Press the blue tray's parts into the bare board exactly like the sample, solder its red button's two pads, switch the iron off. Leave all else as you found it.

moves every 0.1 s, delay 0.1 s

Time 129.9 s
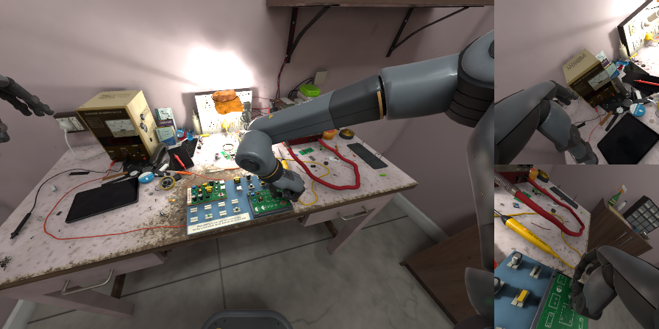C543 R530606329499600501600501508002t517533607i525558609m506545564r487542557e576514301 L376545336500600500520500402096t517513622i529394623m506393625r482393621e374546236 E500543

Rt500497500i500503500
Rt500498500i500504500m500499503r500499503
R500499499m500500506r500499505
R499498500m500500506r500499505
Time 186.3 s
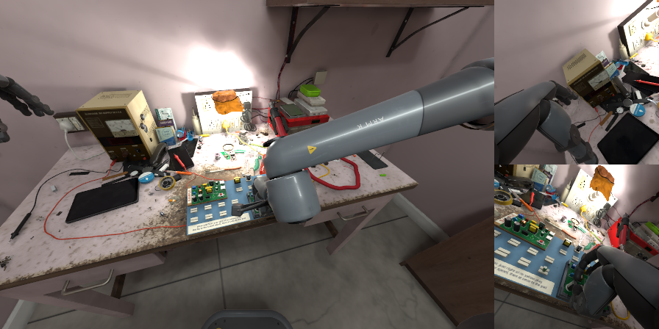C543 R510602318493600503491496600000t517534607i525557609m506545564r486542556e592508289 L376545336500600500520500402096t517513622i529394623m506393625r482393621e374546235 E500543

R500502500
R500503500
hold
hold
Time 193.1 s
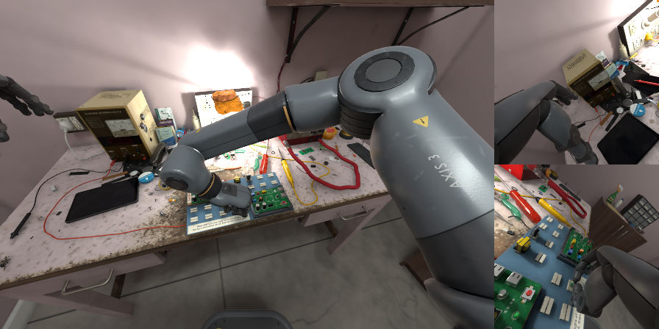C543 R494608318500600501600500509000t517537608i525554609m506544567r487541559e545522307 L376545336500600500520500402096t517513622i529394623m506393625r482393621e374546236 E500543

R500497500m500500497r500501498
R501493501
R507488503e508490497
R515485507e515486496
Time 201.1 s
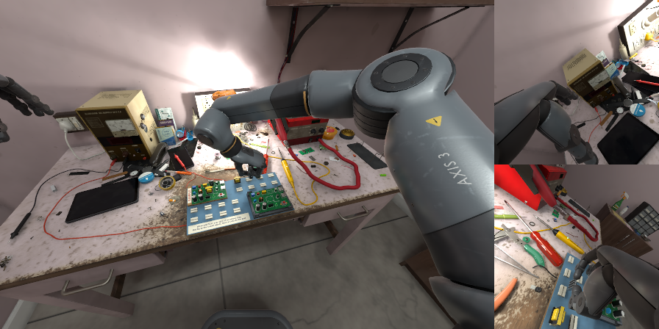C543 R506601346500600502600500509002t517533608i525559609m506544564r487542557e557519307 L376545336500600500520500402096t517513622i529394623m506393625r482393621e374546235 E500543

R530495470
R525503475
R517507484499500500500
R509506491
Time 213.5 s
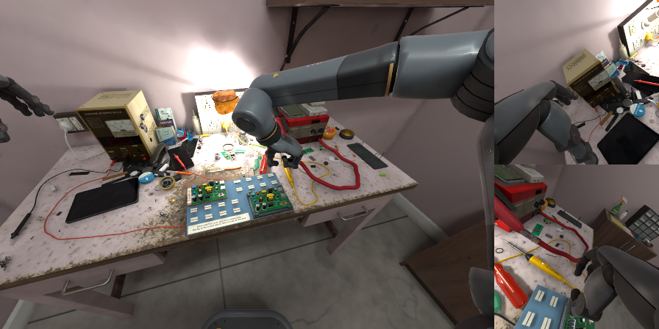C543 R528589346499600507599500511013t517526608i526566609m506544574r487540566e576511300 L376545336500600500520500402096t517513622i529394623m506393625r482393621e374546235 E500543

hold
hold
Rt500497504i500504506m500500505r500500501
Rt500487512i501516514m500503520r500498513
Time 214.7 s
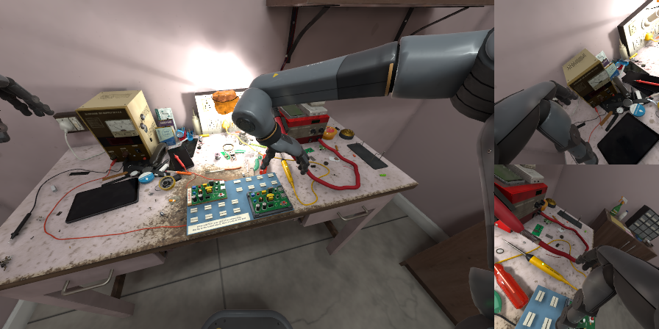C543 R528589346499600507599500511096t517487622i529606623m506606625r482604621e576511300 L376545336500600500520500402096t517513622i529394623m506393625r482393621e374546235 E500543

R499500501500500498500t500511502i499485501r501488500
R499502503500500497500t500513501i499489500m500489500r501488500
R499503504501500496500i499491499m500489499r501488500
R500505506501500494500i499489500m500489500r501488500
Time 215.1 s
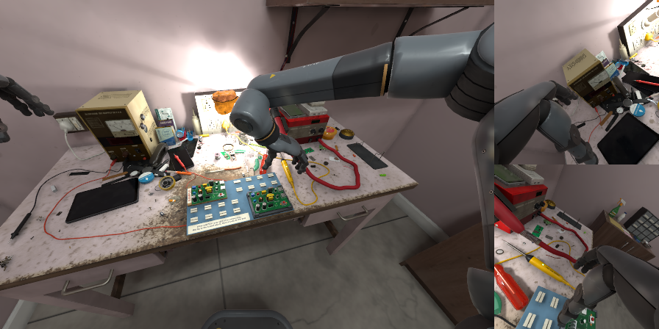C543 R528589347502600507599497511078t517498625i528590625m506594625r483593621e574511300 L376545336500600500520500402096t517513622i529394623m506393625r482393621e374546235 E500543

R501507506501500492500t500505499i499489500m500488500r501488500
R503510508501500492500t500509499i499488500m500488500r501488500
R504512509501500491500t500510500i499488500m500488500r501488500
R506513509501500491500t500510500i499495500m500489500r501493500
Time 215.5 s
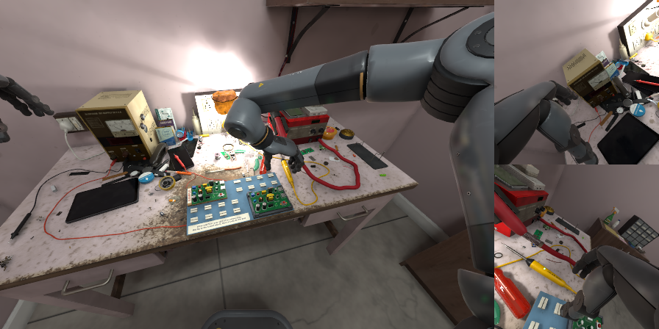C543 R529592350513599509598486511056t517506624i526577625m506579625r485578621e568513303 L376545336500600500520500402096t517513622i529394623m506393625r482393621e374546235 E500543

R507514510501500491500t500511500i499494500m500495500r500495500
R509514510501500492500t500511500i500497500m500496500r500497500
R510514509501500493500t500500499i500498500
R509513508501500493500t500503499i500496499m500497499
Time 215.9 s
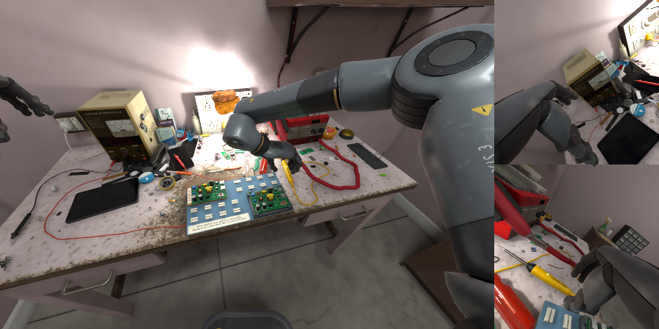C543 R533598354526596510596473511034t517519624i526569625m506570625r485570621e562517306 L376545336500600500520500402096t517513622i529394623m506393625r482393621e374546235 E500543

R507510506501500494500t500502500i500499500m500499500
R506507504t500505500
R504504503500500498500t500504500
R502502501i500499500m500499500
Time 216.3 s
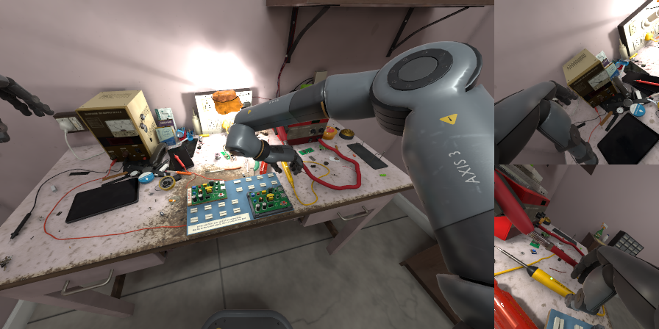C543 R536603357534594511593465510029t517522623i525567625m506568625r485568621e559521308 L376545336500600500520500402096t517513622i529394623m506393625r482393621e374546235 E500543

Ri500501500m500500499
R500500500i500501500m500500499
Rt500501500m500501500
hold
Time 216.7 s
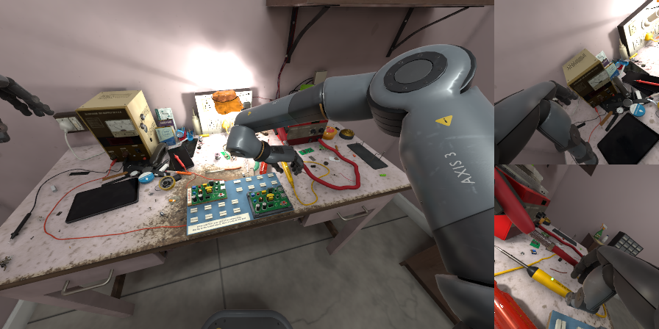C543 R537603357535593511593464510027t517525623i525568625m506568624r485568621e558521308 L376545336500600500520500402096t517513622i529394623m506393625r482393621e374546235 E500543

R503504500
R506511501500501501500
R508515501499501504500
R509515501499500508500
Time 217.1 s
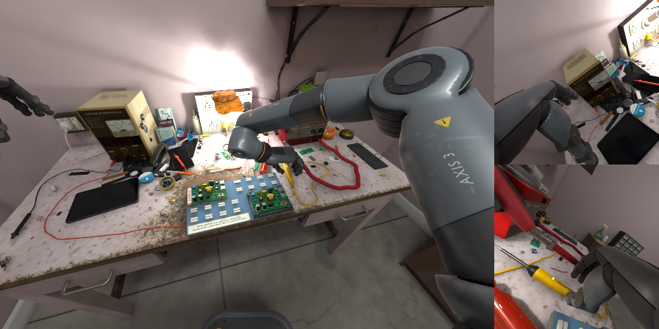C543 R538606358533594510593466510027t517525623i525568625m506568624r486568621e560523309 L376545336500600500520500402096t517513622i529394623m506393625r482393621e374546235 E500543

R507513501499500512500
R505510501499500516500
R504508500498500516500
R503506500498500515500
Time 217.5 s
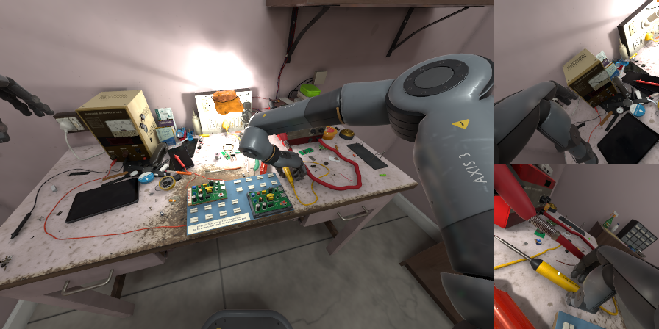C543 R540612358514599508598485510026t517526623i525568625m506568624r486568621e571523307 L376545336500600500520500402096t517513622i529394623m506393625r482393621e374546236 E500543

R503505500499500512500
R502504500499500508500t499498501
R501504500499500504500
hold
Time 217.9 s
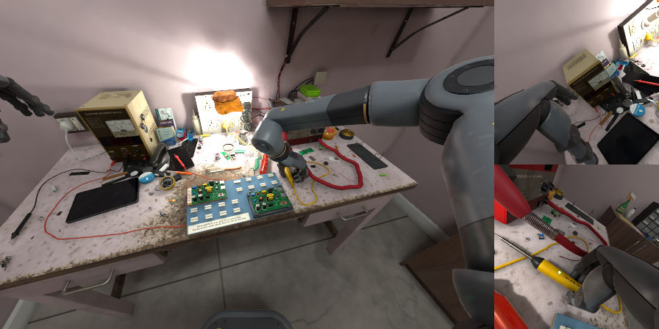C543 R540612358500600507599500510026t517526623i525568625m506568624r486568621e577523305 L376545336500600500520500402096t517513622i529394623m506393625r482393621e374546236 E500543

Rm500500501
hold
Ri500499500m500500501r500499500
Rt500505500i499494500m500496501r500495500
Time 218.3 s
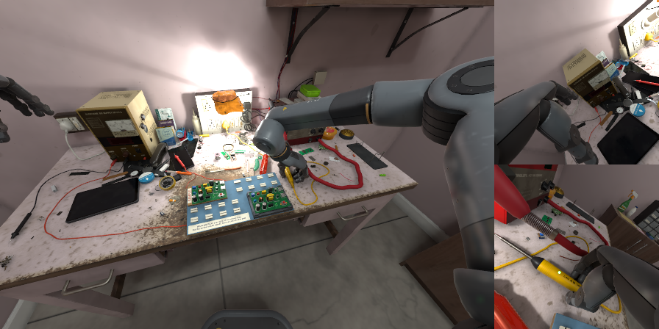C543 R541612358499600507599500510026t517526624i525568625m506568624r486568621e578523305 L376545336500600500520500402096t517513622i529394623m506393625r482393621e374546236 E500543

hold
Ri499494500m500495500r500495500
Rt500505500i499494500m500495500r500495500
Rt499500500i500496500m500495500r500495500
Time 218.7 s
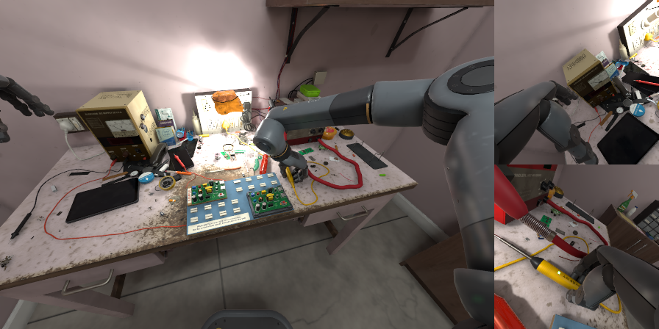C543 R541612358499600507599500510018t517530624i525562625m506566624r486564621e577523305 L376545336500600500520500402096t517513622i529394623m506393625r482393621e374546236 E500543

Ri500499499m500496500r500495500
Rt500499500m500495500r500499500
hold
Rt500502499i500498499m500501500r500499500
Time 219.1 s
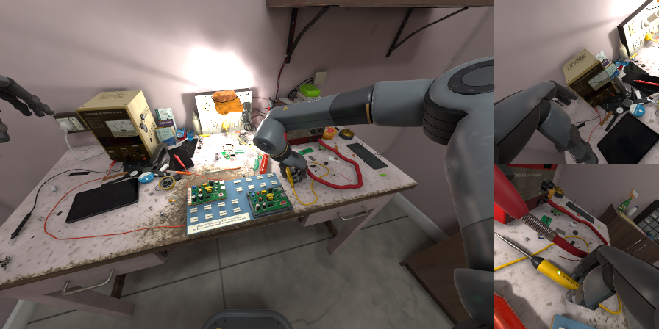C543 R541612358499600507599500510015t517530624i525561625m506560624r486559621e578523305 L376545336500600500520500402096t517513622i529394623m506393625r482393621e374546236 E500543

Rt501516496i499491498m500498499r500497499
Rt503528490i499484495m500494497r500496498
Rt504534485i498481492m500491496r500495498
Ri498480492
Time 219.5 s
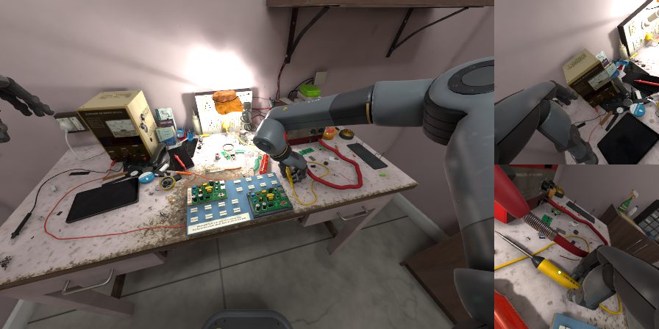C543 R540612358499600507599500510012t517531624i525560625m506560624r486559621e578523305 L376545336500600500520500402096t517513622i529394623m506393625r482393621e374546236 E500543

hold
Rt504532486m500491497
Rt504533486
R501504500 L501500501
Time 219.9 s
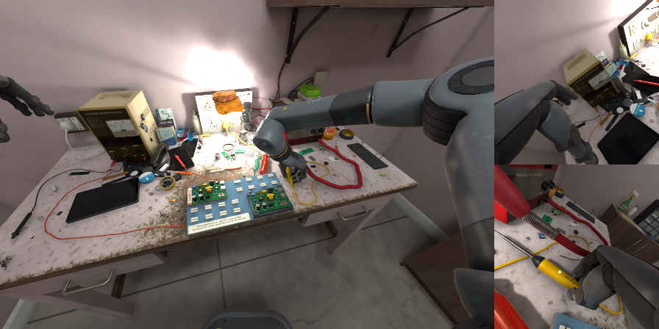C543 R540613358499600507599500510011t517532623i525560625m506560624r486559621e578523305 L376545336500600500520500402096t517513622i529394623m506393625r482393621e374546236 E500543

hold
L500500501
hold
hold
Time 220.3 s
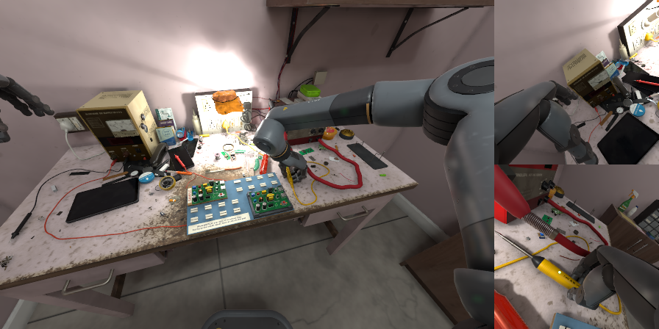C543 R541612358499600507599500510011t517532623i525560625m506559624r486559621e578523305 L376545336500600500520500402096t517513622i529394623m506393625r482393621e374546236 E500543

R500502500
R497497498500499499500
R492490496500498497500
R486481494500497496500e487488499
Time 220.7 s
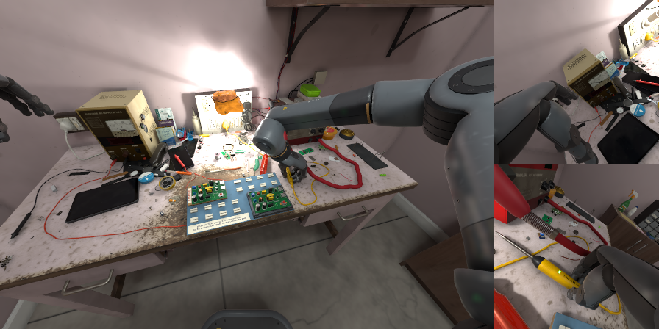C543 R540612358499600507599500511011t517532623i525560625m506560624r486559621e577523305 L376545336500600500520500402096t517513622i529394623m506393625r482393621e374546235 E500543

R482476495500496496500e485486498
R479471502499493497500
R478468512498490498500
R480468524497487500500
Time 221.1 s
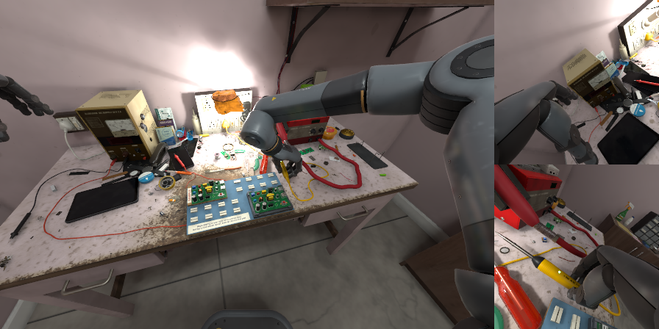C543 R533602357504600507598495518011t517532623i525560625m506560624r486559621e572517304 L376545336500600500520500402096t517513622i529394623m506393625r482393621e374546236 E500543

R482471534497484502500
R481473539498483502500
R477476538500482501500t504534485i498479491m500490496
R470482533503481499500
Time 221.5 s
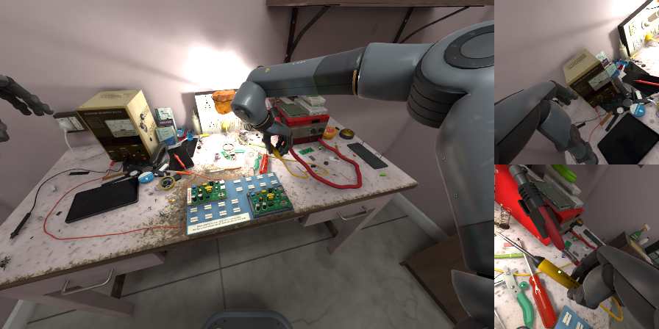C543 R522587372502600503590497543011t517532623i525560625m506560624r486559621e564516305 L376545336500600500520500402096t517513622i529394623m506393625r482393621e374546236 E500543

R463489528506481497500
R459496522509481496500
R458500516511482495500
R457498513511482495500
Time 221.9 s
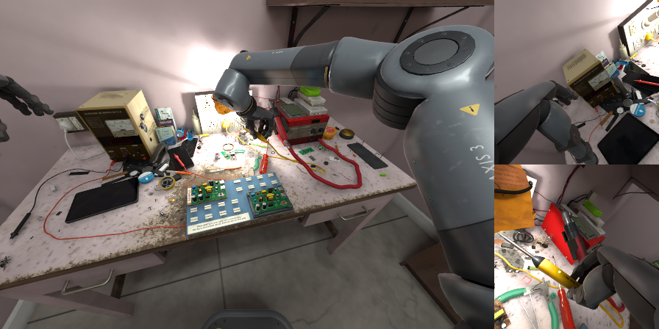C543 R509583383505599511576490564011t517532623i525560625m506560624r486559621e555517306 L376545336500600500520500402096t517513622i529394623m506393625r482393621e374546236 E500543

R456495511510481496500
R454490509508480497500
R453486507507480498500
R453482504506479498500
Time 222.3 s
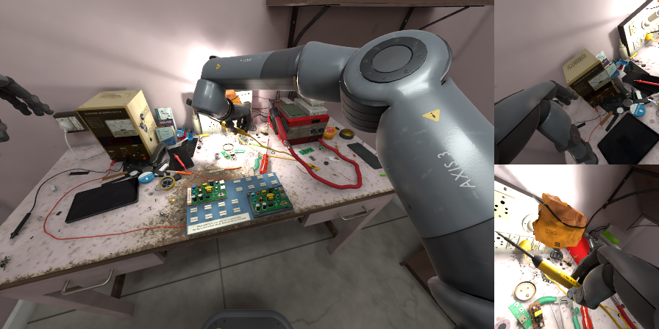C543 R489581388506597525554475580011t517532623i525560625m506560624r486559621e544518305 L376545336500600500520500402096t517513622i529394623m506393625r482393621e374546235 E500543

R454480503504479498500
R456479503503480497500
R462480502501481495500
R482486499497486491500
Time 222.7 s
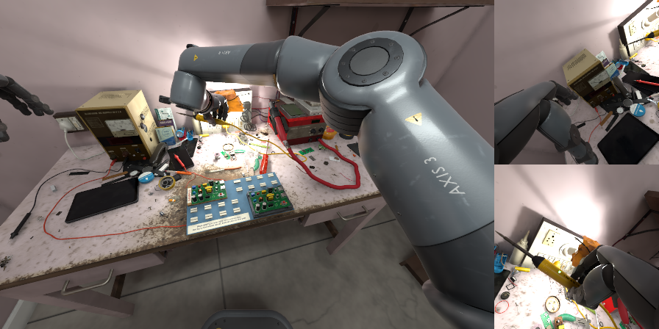C543 R469572390502595532526468591011t517532623i525560625m506560624r486559621e536518304 L376545336500600500520500402096t517513622i529394623m506393625r482393621e374546236 E500543

R505494496493492486500
R522499495491497483500
R530502495491501482500
R532503494490502482500
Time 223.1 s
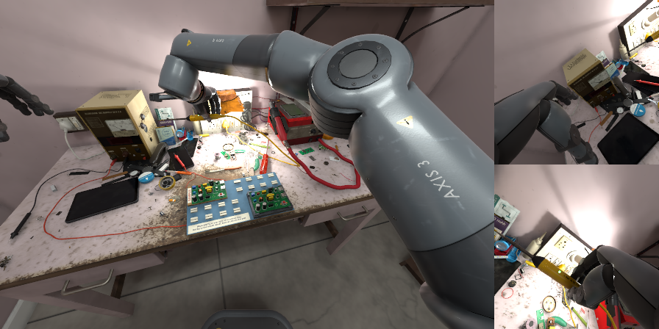C543 R470569388520595523507475597011t517532623i525560625m506560624r486559621e534518303 L376545336500600500520500402096t517513622i529394623m506393625r482393621e374546236 E500543

R532503493490502482500
R532504494490502482500
R532504494490503482500
R530504494490502482500
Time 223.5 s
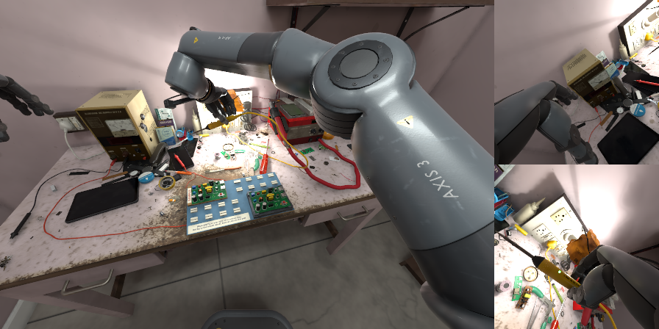C543 R485570385546588508505488599011t517532623i525560625m506560624r486559621e534519303 L376545336500600500520500402096t517513622i529394623m506393625r482393621e374546236 E500543

R528504495491502483500
R524504495492502486500
R520503496494501489500
R515502497496501492500
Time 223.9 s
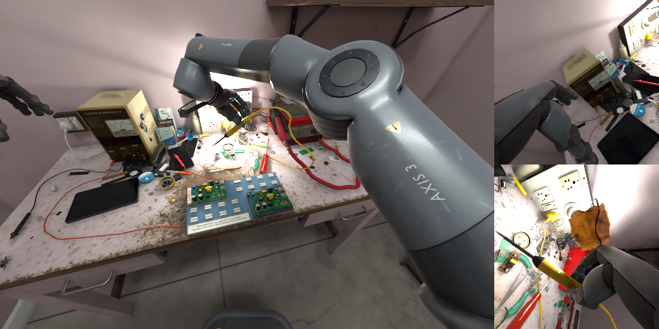C543 R497572383564577497506499600011t517532623i525560625m506560624r486559621e533520304 L376545336500600500520500402096t517513622i529394623m506393625r482393621e374546236 E500543

R511501498497501494500
R505501499498500497500
R501500499499500499500
hold
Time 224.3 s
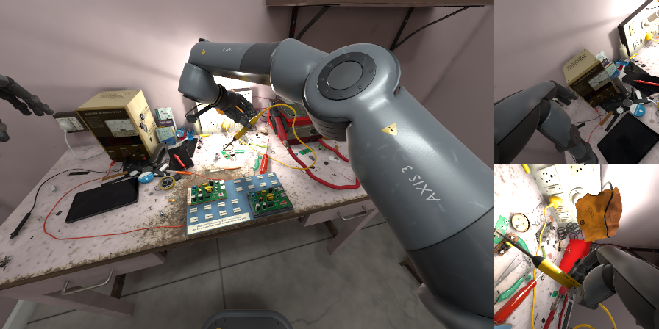C543 R502572382571570493507503600011t517533623i525560625m506560624r486559621e533521304 L376545336500600500520500402096t517513622i529394623m506393625r482393621e374546236 E500543

hold
R498504501500500499500
R495510502501501497500
R491515503501501496500
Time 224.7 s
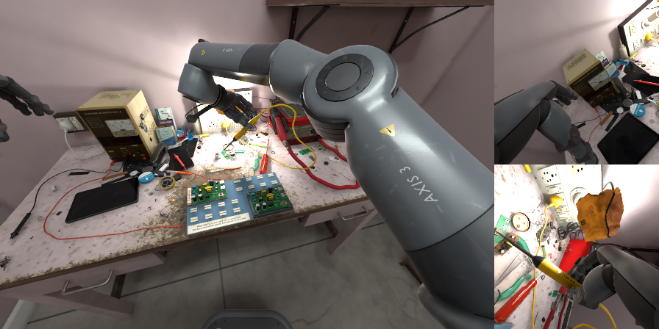C543 R502573382571570492507503600011t517533623i525560625m506560624r486559621e532522304 L376545336500600500520500402096t517513622i529394623m506393625r482393621e374546236 E500543

R488516504500501496500
R491511503500500498500
R495504501
R498500500
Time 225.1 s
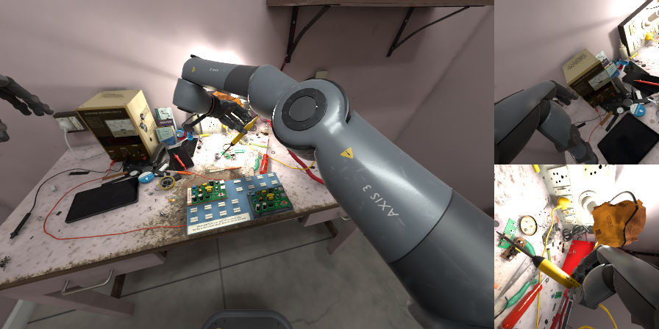C543 R498579383575566491509503600011t517533623i525560625m506560624r486559621e525530303 L376545336500600500520500402096t517513622i529394623m506393625r482393621e374546235 E500543

hold
hold
hold
R499499500
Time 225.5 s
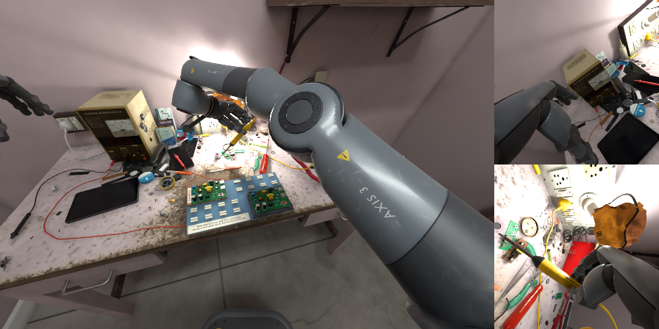C543 R497579383575566492509502600011t517533623i525560625m506560624r486559621e524530303 L376545336500600500520500402096t517513622i529394623m506393625r482393621e374546236 E500543

hold
hold
hold
R504497500
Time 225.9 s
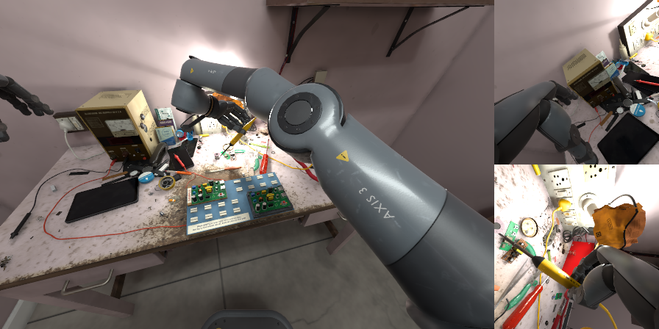C543 R497579383575566492509502600011t517533623i525560625m506560624r486559621e523530303 L376545336500600500520500402096t517513622i529394623m506393625r482393621e374546236 E500543

R509493498
R511483492500500498500
R511475485500499496500
R511469477500498494500
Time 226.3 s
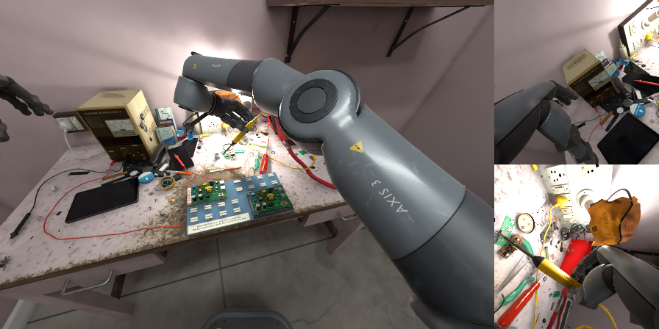C543 R500575382575565492509502600011t517533623i525560625m506560624r486559621e527525303 L376545336500600500520500402096t517513622i529394623m506393625r482393621e374546235 E500543

R512468470499497493500
R516474464499497491500
R520481461499496490500e521464484
R523486459499496489500
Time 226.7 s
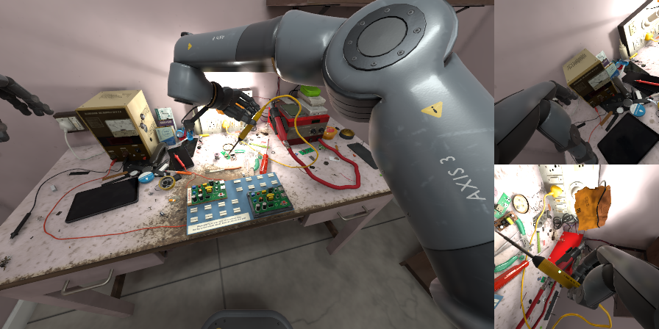C543 R506562370582557496504501600011t517533623i525560625m506560624r486559621e537510299 L376545336500600500520500402096t517513622i529394623m506393625r482393621e374546236 E500543

R524489458499497489500
R523491458499497489500e514472478
R523491458498497489500e509472473
R522492457498497490500e510476475
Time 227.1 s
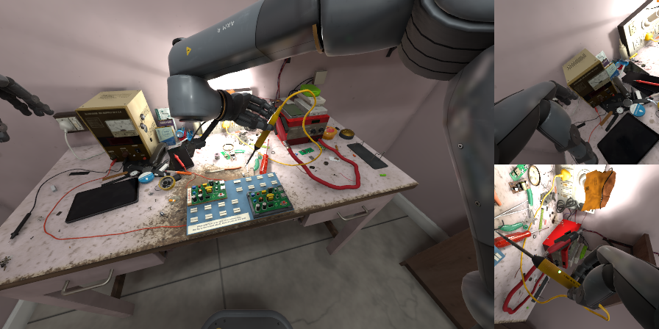C543 R516557352590543501498502600011t517533623i525560625m506560624r486559621e545496290 L376545336500600500520500402096t517513622i529394623m506393625r482393621e374546235 E500543

R522494457499497490500
R523499457499497489500
R521505460499497489500
R515513471499498492500
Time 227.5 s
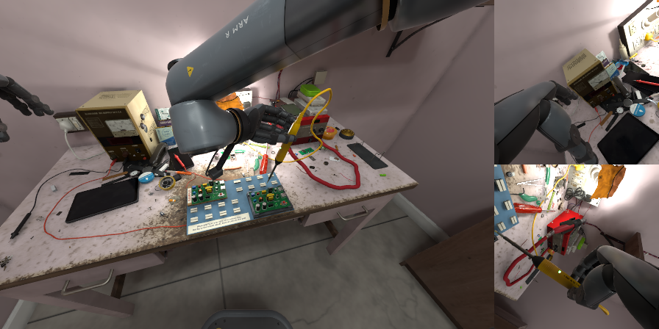C543 R527554333596528506492504600011t517533623i525560625m506560624r486559621e550487281 L376545336500600500520500402096t517513622i529394623m506393625r482393621e374546236 E500543

R508518483499499496500e489499497
R504515492500500498500e486498495
R501507497e489498495
Re495499497
